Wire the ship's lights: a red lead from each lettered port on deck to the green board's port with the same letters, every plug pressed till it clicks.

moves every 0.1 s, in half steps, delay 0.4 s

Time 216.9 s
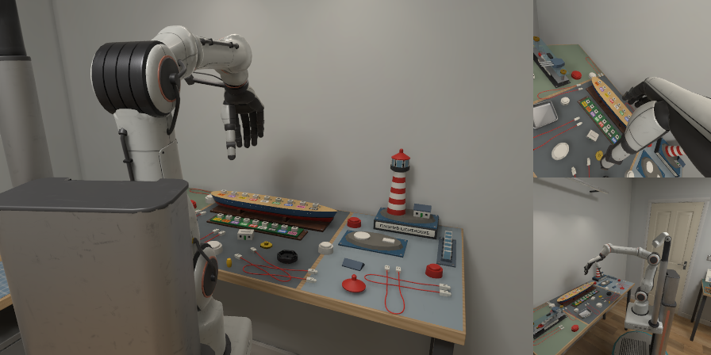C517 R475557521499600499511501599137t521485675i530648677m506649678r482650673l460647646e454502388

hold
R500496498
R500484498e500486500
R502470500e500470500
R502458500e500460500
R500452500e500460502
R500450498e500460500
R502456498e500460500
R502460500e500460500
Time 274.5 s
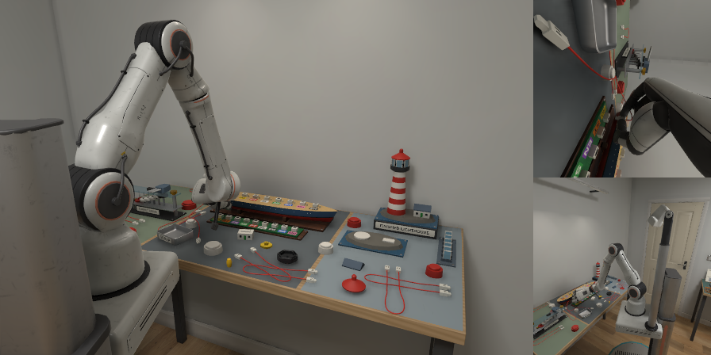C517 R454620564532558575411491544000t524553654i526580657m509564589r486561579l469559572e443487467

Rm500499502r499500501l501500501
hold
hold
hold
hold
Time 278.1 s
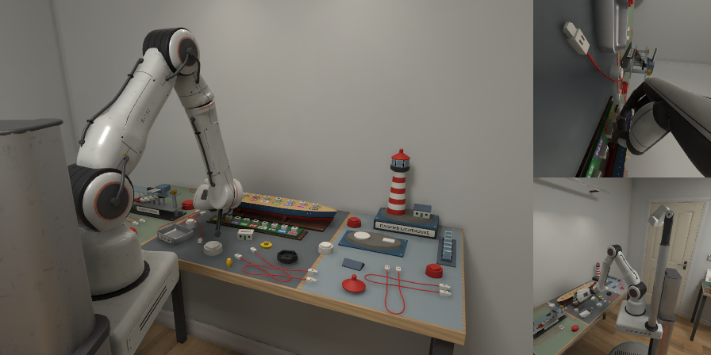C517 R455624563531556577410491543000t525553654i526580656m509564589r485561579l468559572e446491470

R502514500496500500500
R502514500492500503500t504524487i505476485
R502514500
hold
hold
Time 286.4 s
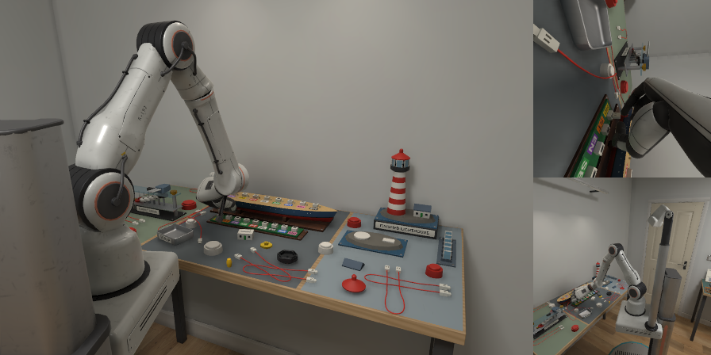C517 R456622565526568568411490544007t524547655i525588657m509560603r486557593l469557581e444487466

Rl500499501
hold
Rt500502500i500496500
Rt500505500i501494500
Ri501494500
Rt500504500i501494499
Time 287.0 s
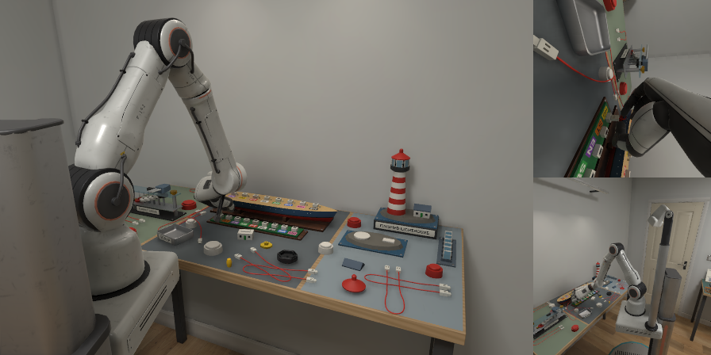C517 R455621564526568568411490544006t524547655i525587657m509561605r486557594l470555584e443486465

Rt500503500i501494500
Rt500503500i500499500
Rt500504500
Rt500503498i500495497m500501499r500500499
Rt501509495i502488494m500500496r500500496l501501497
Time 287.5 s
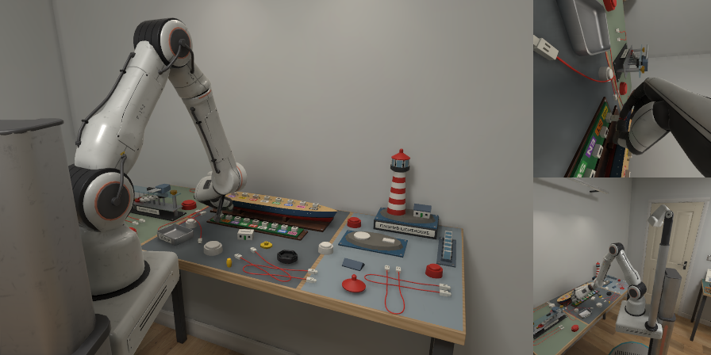C517 R455621564526568568411490544000t524553655i526579657m509561605r486557594l470555584e443486465

Rt503515491i504482489m500499495l501501496
Rt503517490i504481489m500500495r500500496
Rt503518490i504480489m500500495r500500496l501501497
Rm500500496r500500496l501501497
Rm500500496r500501496l500501497
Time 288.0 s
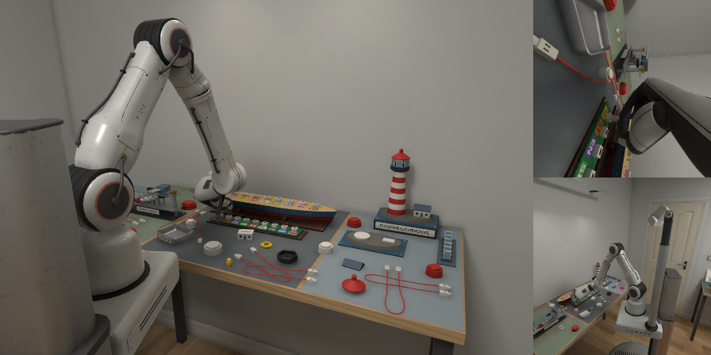C517 R455621564526568568411490544000t524554655i526578657m509562603r486557592l470556582e443486465

Ri504481488m500500496r500501496l500501497
R500504498m500500496r500501496l500501497
R502506498m500500496r499501496l500501497
R502510498
R502514498m500501497r499502498l500501498
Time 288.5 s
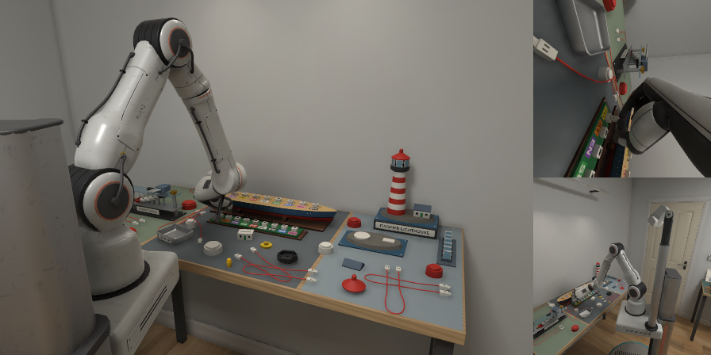C517 R455621564526568568411490544000t524554655i526578658m509562595r486557586l470558577e443486465

R502518498498500500500
R502520496m500502499r500502498
R502520496
hold
hold
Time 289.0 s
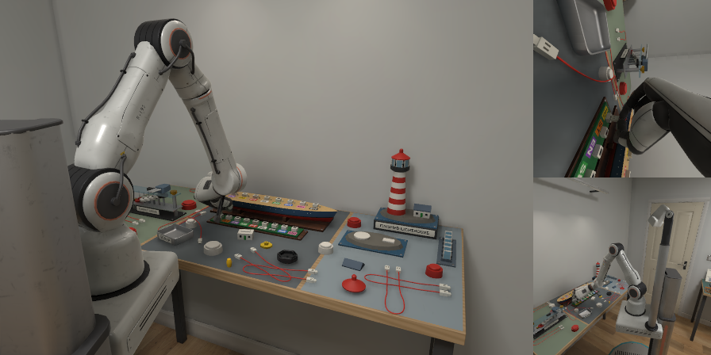C517 R455621564526568569411490544000t524554655i526578658m510562590r486559581l469559573e444487466

R500518498
R498520500
hold
R498522500
hold
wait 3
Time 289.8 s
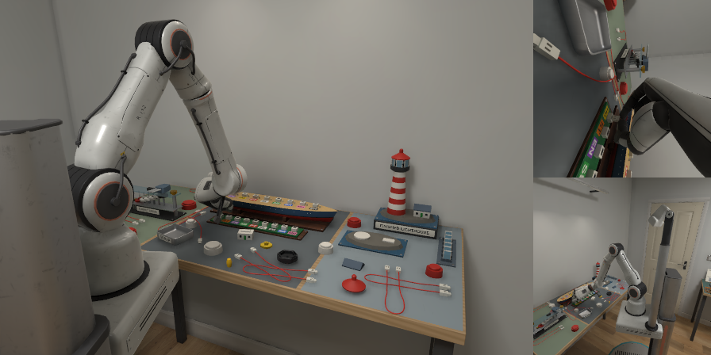C517 R455622564526568568411490544000t523554654i526579658m510564589r486560580l469560572e444487466

R500518498
R500520500
hold
hold
R498522500
hold
R498524498
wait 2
R498526500
hold
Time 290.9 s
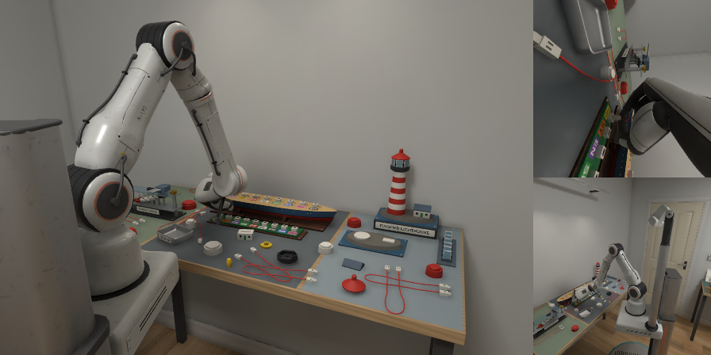C517 R455623564526568568411489545000t522554654i526578658m510564589r486560580l469560572e444488467

R498528498
hold
hold
R498530498
R498530500
R498530500
R498532498
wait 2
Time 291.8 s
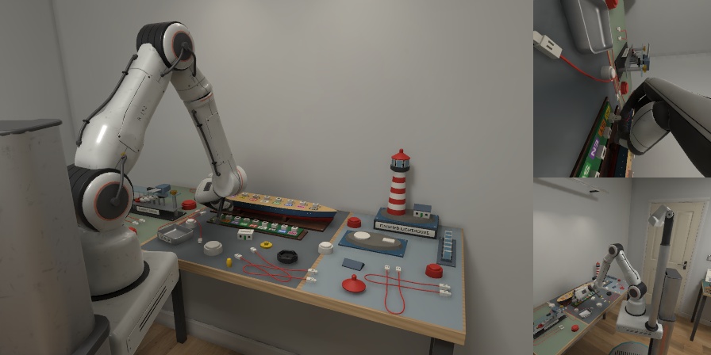C517 R455623564526568568411489545000t522553654i526578657m510564589r486560580l469560572e444488467

hold
R500516500t505517492i503483491m500500501r500501501
R500502500t504508496i501492495m499498507r500499505l500500503
R500502498t502498499i498503498m499497511r500497512l502496507
Rt502494500i495508499m500500509r500499508l502495508
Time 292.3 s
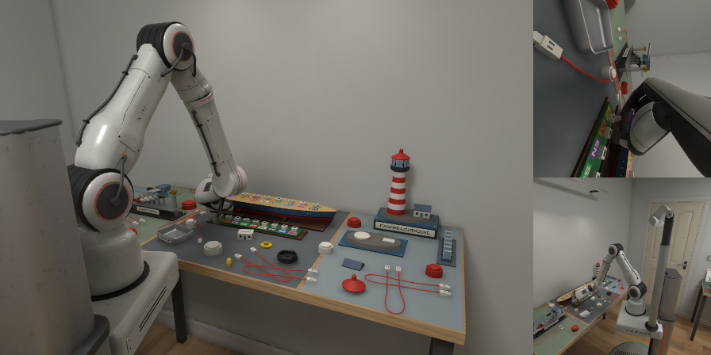C517 R455623564526568568411490545000t521553654i526578656m510564589r486560580l469560572e444488467

Rt502493501i498508501m500500505r500499503l501498508
Rm500500503r500500503l500500505
R500494498t500499501m500500503l500500502
R500492496i500499500m500500503r500500503l500500501
R500490494t500501500i500499500m500500503r500499502
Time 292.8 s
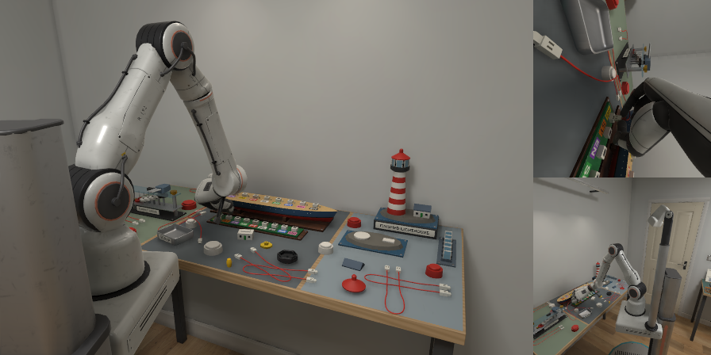C517 R455624564526569568411490545003t524549654i526584656m509562600r486558590l470555580e444488467

R500490494
hold
hold
hold
R498478494504500498500t500501499i500498499
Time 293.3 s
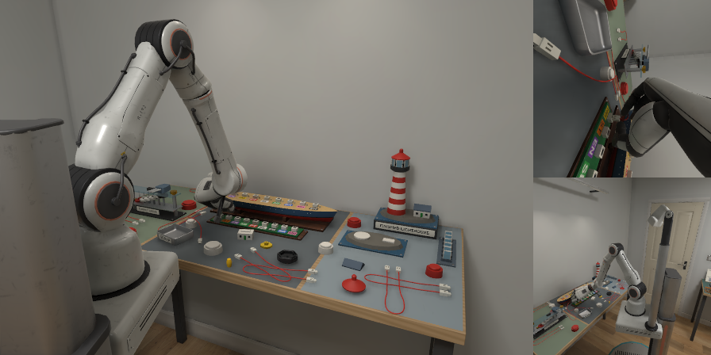C517 R455622563526569568411490544006t524547655i525587657m509561605r486557593l470556584e444487466

R495456490506500496500t501506497i501494497m500500498r500501498l500500498
R493432487508500495500t500502499i500498499m500501500r499500500l501500500
R491418485512500493500t501506498i501494498m500500497r500501498l501500498
R489400483515492489500t499498502i499502502m500500502r500500501l500500501
R487394485519482483500
R487412493518468477500
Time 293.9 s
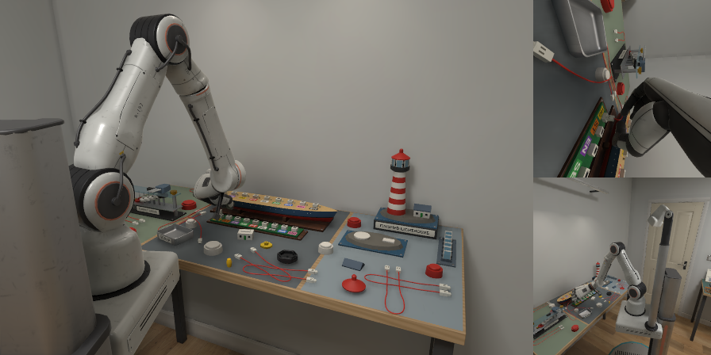C517 R455617563527566570411491544003t525549654i526584656m509561605r486557593l470556584e441484462

R486438501518452471500i500501500
R491462509516444469500
R495478510512442469500
R493486511510440469500
R493488511508440469500
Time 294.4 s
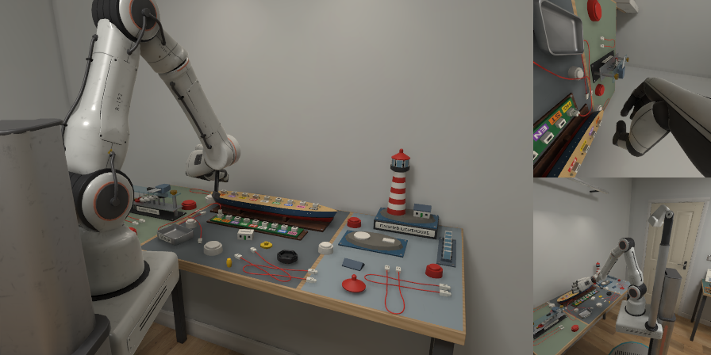C517 R451591560525552582405498531003t524549655i525585657m509561606r486557593l469556584e432473445

R495490512506440469500
R495490512504440468500
R495492512504440468500
R495492514502442468500
R493494515499442466500
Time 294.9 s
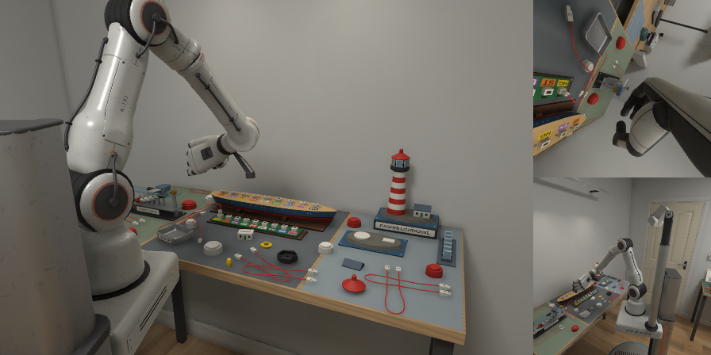C517 R447583563490539592406527478004t524549655i525585657m509562606r486557594l469556584e437476450

R491494515499442464500
R491494517497444464500
R491494517495444462500
R489496517493444460500
R487496517491448461500
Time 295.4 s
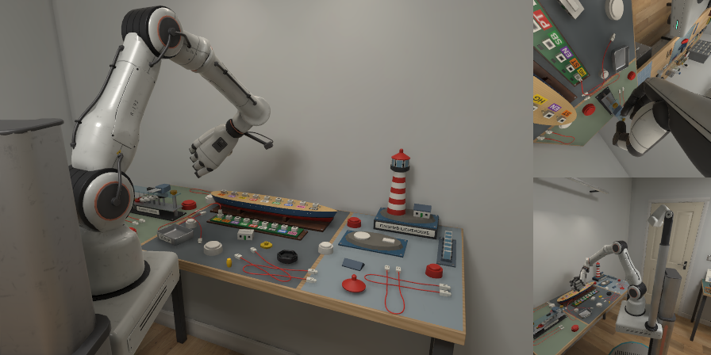C517 R443581565454545576444552435004t524549655i525585657m509562606r486557594l469556584e440482460

R485496519489448459500
R483500519487450457500
R481502519485452457500
R479504520482456455500
R477510520480458451500
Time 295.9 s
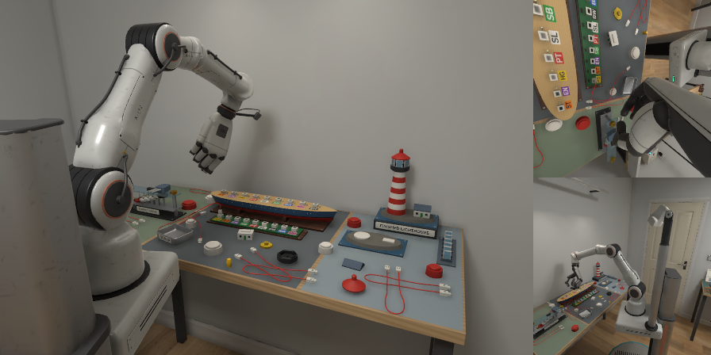C517 R440581568441568544505557418004t524549655i525585657m509562606r486557594l469556584e436488472

R475514520480460451500
R475520518480468455500
R479524516485478465500
R487532511488486477500
R492534507493492488500
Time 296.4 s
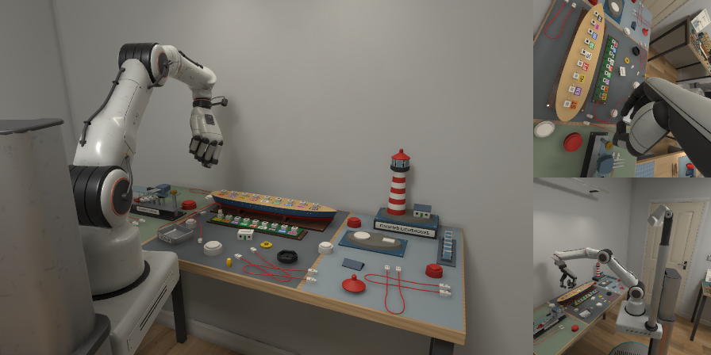C517 R437583571462592508559530426004t524549655i525585657m509562606r486557594l469556584e424498486

R498522502496496496500
hold
hold
hold
R504516502502502498500
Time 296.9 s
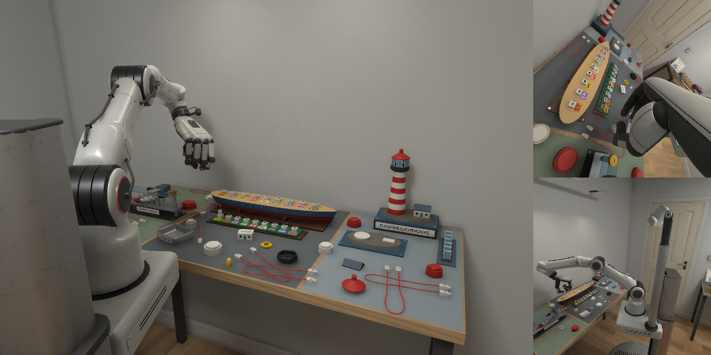C517 R434590574489599489578502437004t524549655i525585657m509562606r486557594l469556584e414510495

R507534508
R511554511
R513564517
R518578521
R518588521
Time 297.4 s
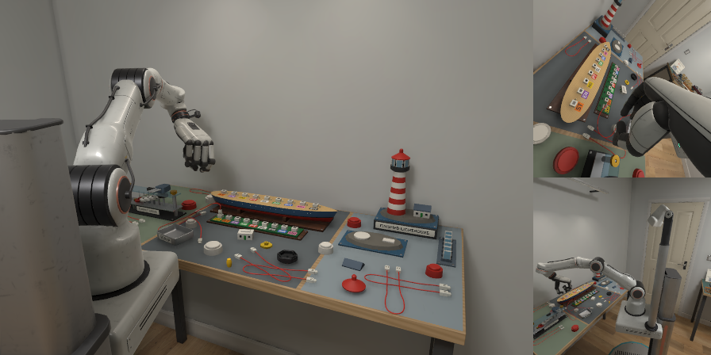C517 R434592575490599489578501438004t524549655i525585657m509562606r486557594l469556584e413511496

R513590513
R507582508
R502564502
R500548498
R493532488
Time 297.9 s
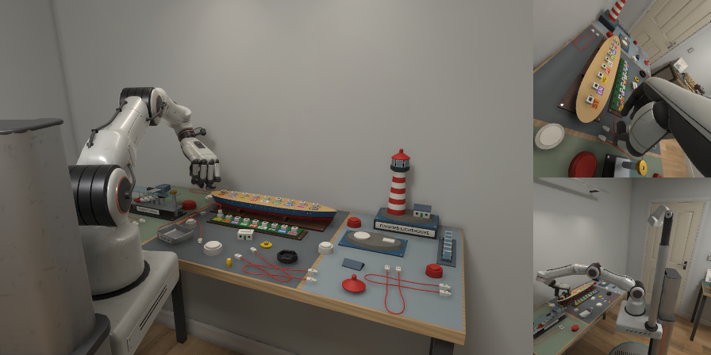C517 R438612580490599488578500437004t524549655i525585657m509562606r486557594l469556584e415525503

R484522477
R478508470
R475502466
R477498468
R480496471
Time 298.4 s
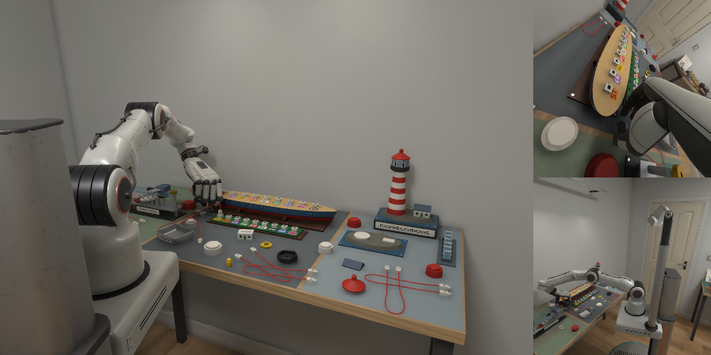C517 R438629580490599488578500437004t524549655i525585657m509562606r486557594l469556584e415532505

R484496477
R491498485
R495500490
R500498496
hold
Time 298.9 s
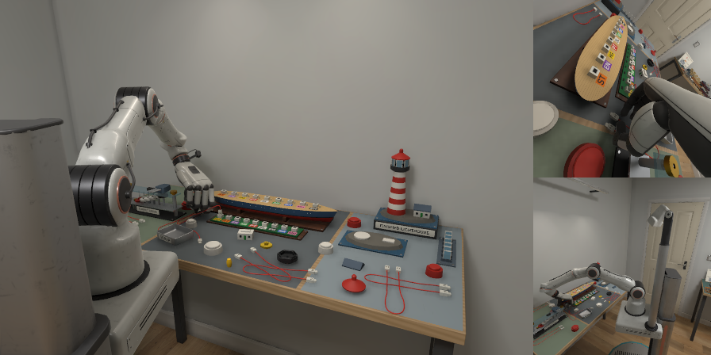C517 R432630572490599489578501437004t524549655i525585657m509562606r486557594l469556584e412522501

hold
R504502500
R506504500500498498500
R504510500
R502512498500500500500
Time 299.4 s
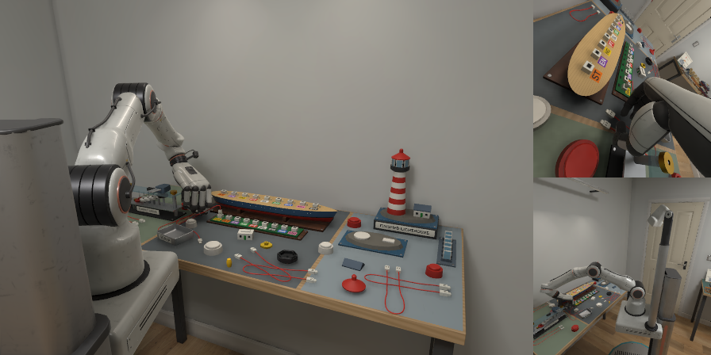C517 R430630570490599489578501437004t524549655i525585657m509562606r486557594l469556584e411520500

R504510502
R507504508
R511500511
R513502513
R513504513
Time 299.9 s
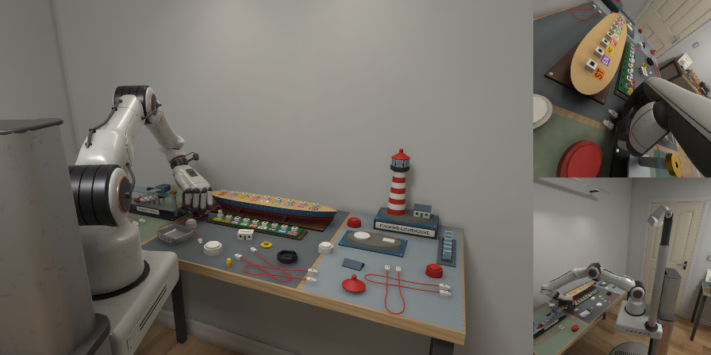C517 R431633570491599489578500438004t524549655i525585657m509562606r486557594l469556584e411522501

R511504509
R506504504
R504504500i499501502
Rt501500500
hold
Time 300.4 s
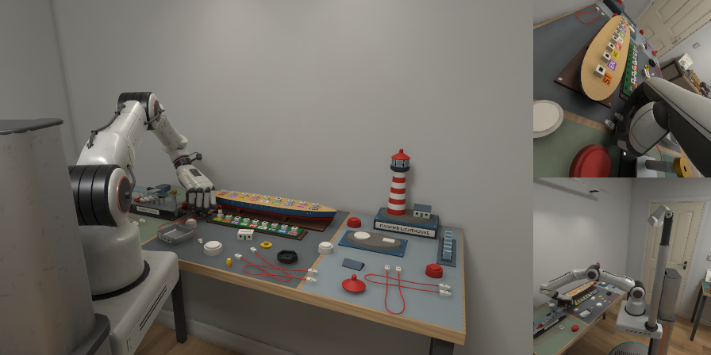C517 R434633574491599489578500438003t524549655i526584656m509562606r486557594l469556584e412526503

hold
R502502498i499502502
hold
R502502498
Ri499503502
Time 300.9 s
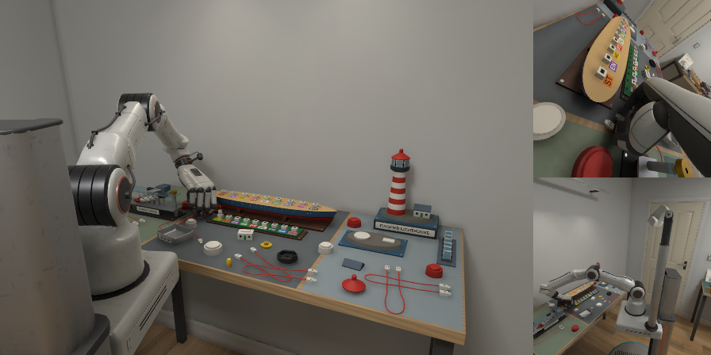C517 R434633574491599489578500438003t525549655i525584656m509561606r486557594l469556584e413527503

hold
hold
Rt500505500i500496501
hold
Rt500504500i501495500
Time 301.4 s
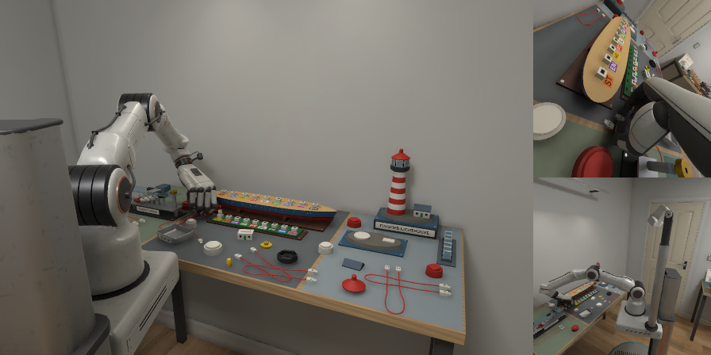C517 R434633574491599489578500438003t525549655i525584656m509561606r486557594l469556584e413527503

Rt500500499i500499500
Rt500502498i500497498m500500498r500500499l501500499
Rt501505498i501495498m500499495r500500496l501501496
Rt501506498i501494498
Rm500500495r500500496l501501496
Rm500500495r500500496l501501497
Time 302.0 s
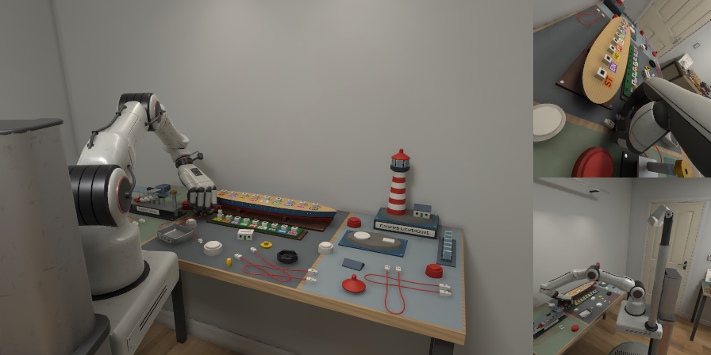C517 R434633574491599489578500438000t525552655i526581657m509561606r486557594l469556584e413527503

Rm500500495r500500496l501501497
Rm500500496r500501496l500501497
Ri501496498m500500498r500500498l500500498
Rt500501499i500499499m500500503r500500503l500499502
Rt500497500i500503500m499501506r500498505l501498506
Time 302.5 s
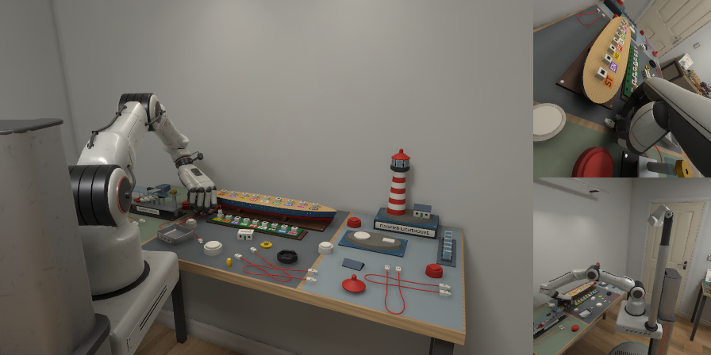C517 R434633574491599489578500438000t525553654i526581656m509561598r486557588l470557579e413527503

Rt500495501i499504501m500500505r499500508l500499504
Rt500495501i499505502m500500503r499501505l500499502
Rm500500503r500500503l500500503
Ri499504502m500500503r500500501
Ri499504502m500500503r500500501
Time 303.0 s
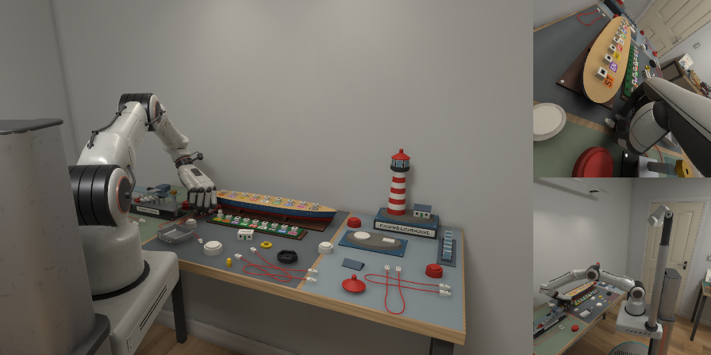C517 R434633574491599489578500438000t525552654i526582655m509561598r487557588l470556579e413527503

Rm500501503
Rt500501500i499504502
hold
hold
hold
R500500496
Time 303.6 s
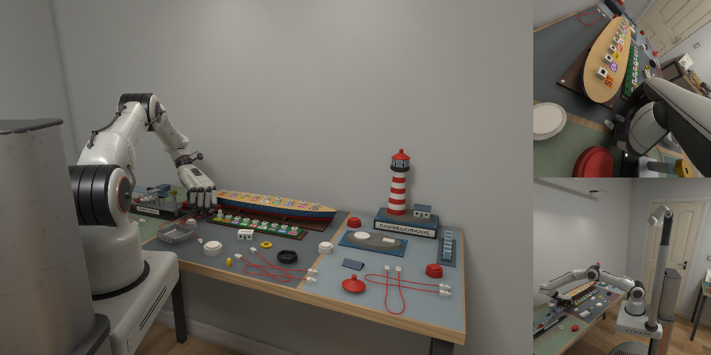C517 R434633575491599489578500438005t524547655i525585656m509561604r486557594l470556584e413527503

R500496494
R499496492
R497498492
R498502496i500500501
R500504498
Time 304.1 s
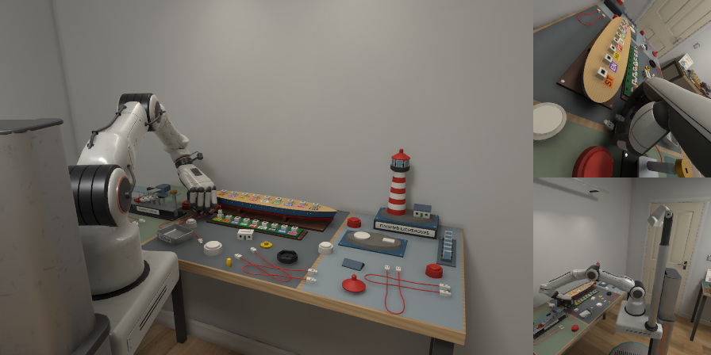C517 R434633575491599489578500438005t525548655i525586656m509562605r486557594l470556584e413527503

Ri500499501
R500504498
Ri500499500
Ri500498500
hold
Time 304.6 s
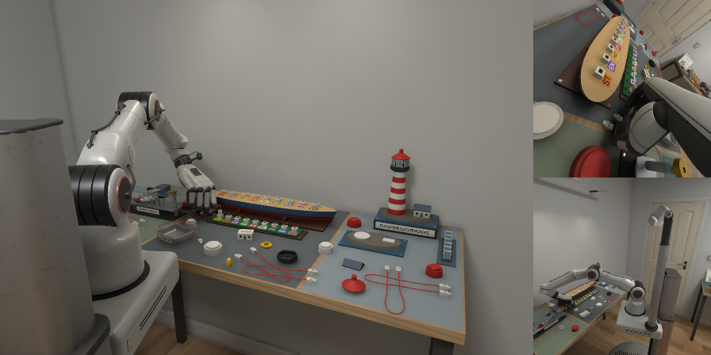C517 R434633574491599489578500438006t524548655i525588657m509562605r486557594l470556584e413526503

R500502498i500498500
R500500498
hold
hold
Ri500498500
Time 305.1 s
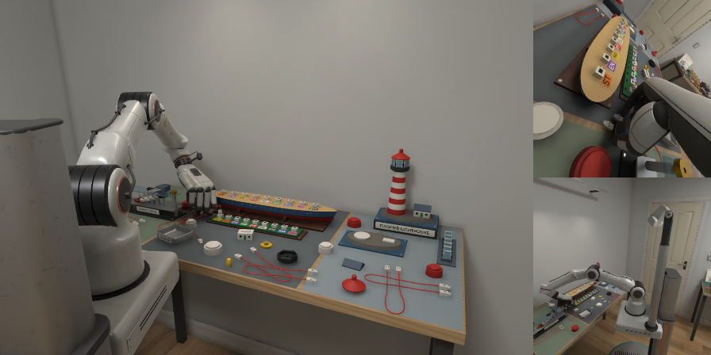C517 R434633574491599489578500438005t524548655i525586657m509562605r486557594l470556584e413526503

Rt500504500i501495500
Rt500505500
Ri501495500
Rt500499500i500499500
Rt500502499i500497499m500500499r500500499
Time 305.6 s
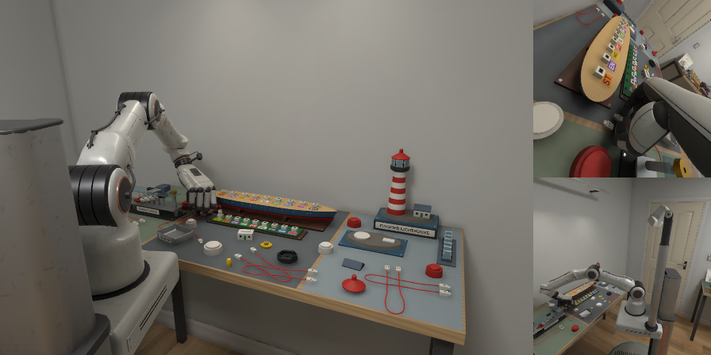C517 R434633574491599489578500438004t525548655i525585657m509562605r486557594l470556584e413526503

Rt500505497i500495497m500500496r500500496l501500497
Rt501506497i501494497m500499495
Rm500500495r500500496l501501496
Rm500500495r500500496l501501496
Rm500500496r500500496
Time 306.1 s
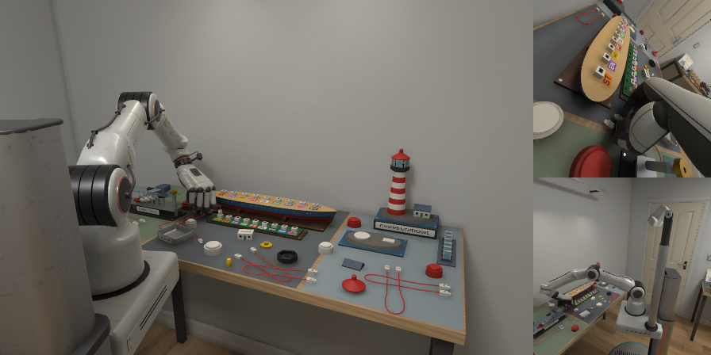C517 R434633574491599489578500438000t524551655i526580656m509562604r486557593l470556584e413526503

Rm500500496r500501496l500501497
Rm500500496r500501496l500501497
hold
Rt500504498i500496498m500500499r500500499
Rt500500499i500501500m500500506r500499503l500499502
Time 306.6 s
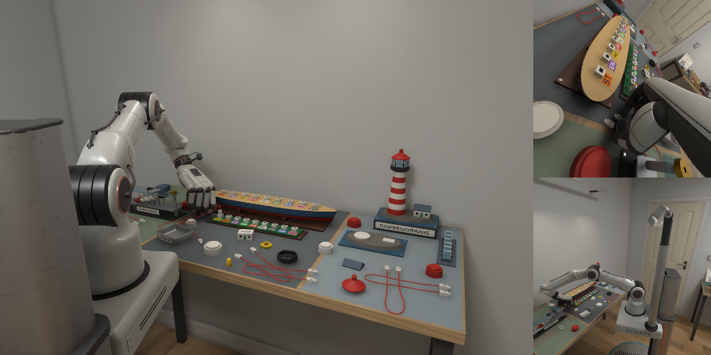C517 R434633574491599489578500438000t525552654i526580656m509562596r486557587l470557578e413526503

Rt500497500i499505500m499500508r500500509l500499505
Rt500496501i499505501m499500506l500499505
Rt500496501i499504501m500500503r499501505
Rt500498501m500500503r499500503l500500502
Ri500502501m500500503l500500502
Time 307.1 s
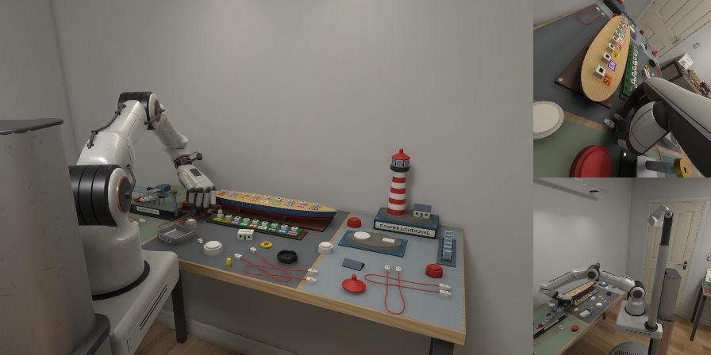C517 R434633574491599489578500438000t524551654i526581656m509561597r486556586l470557577e413526503

Rm500500503r500500501l500500502
Rm500501503l500500502
Rl501499501
Rl501499501
Rl501499501
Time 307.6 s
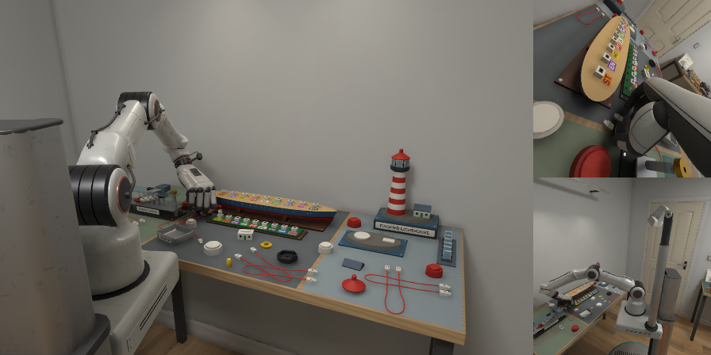C517 R434633574491599489578500438005t524547655i525585656m509561603r486557594l469557582e413526503

Ri499502500
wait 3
R502496498i499500501
hold
R502496500
Ri500499500
R502500500
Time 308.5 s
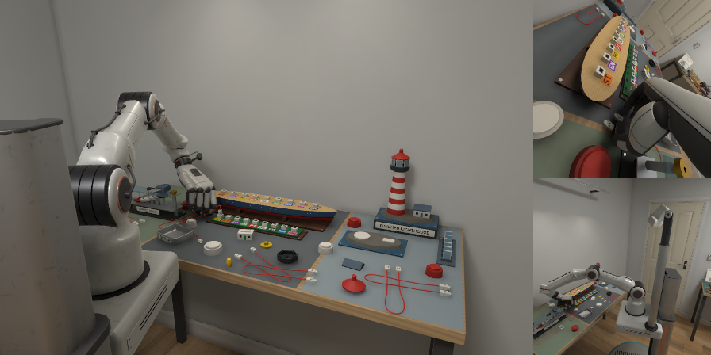C517 R434633574491599489578500438006t524547655i525586656m509562606r486557594l470555584e413526503

R502502500
hold
R500502498
Ri500499500
hold
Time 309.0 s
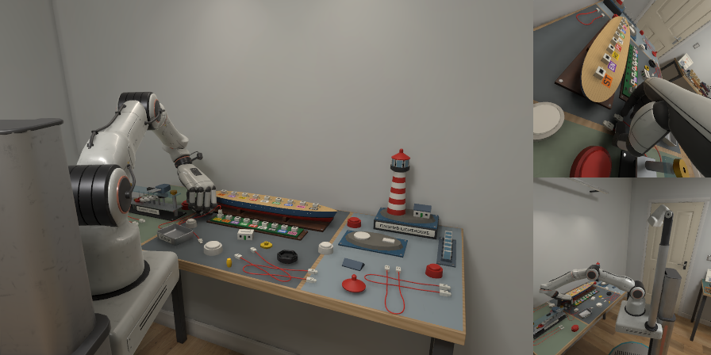C517 R434633574491599489578500438006t524547655i525586657m509562606r486557594l470555584e413526503

hold
Rt500504499i500496500
Rt500505499i501495500
Rt500505500i501495500
Ri500495500
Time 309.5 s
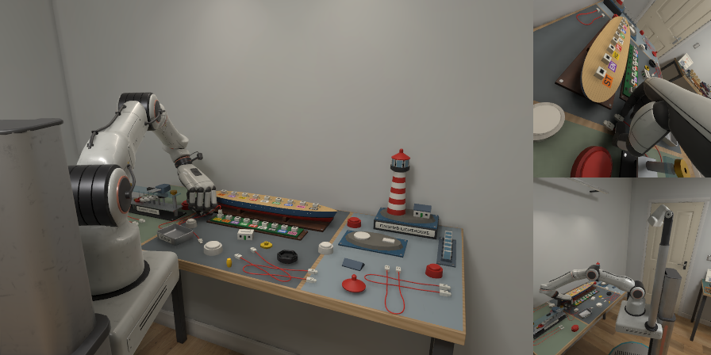C517 R434633574491599489578500438006t524547655i525586657m509562606r486557594l470555584e413527503

Rt500499500i500499500
Rt501502498i501496498m500500497r500500498l500500498
Rt501506497i501494497m500499495r500500496l501500496
Rr500500496l501501496
Rm500500495r500500496l501501496
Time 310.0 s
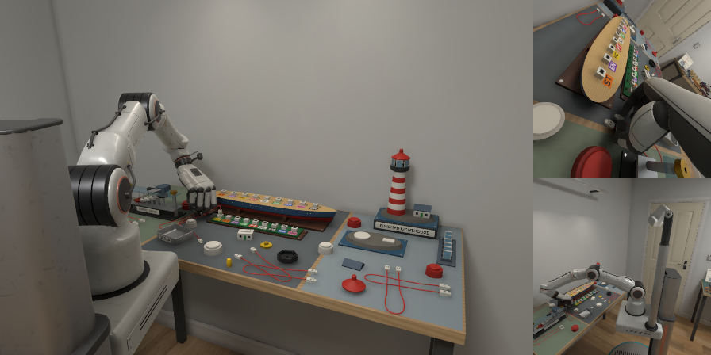C517 R434633574491599489578500438000t524552655i526581657m509562606r486557594l470555584e413527503

Rm500500495r500500496l501501497
Rm500500496r500501496l500501497
Rm500500496r500501496l500501497
Rm500500496r500501496l500501497
R502496498m500500496r500501496l500501497
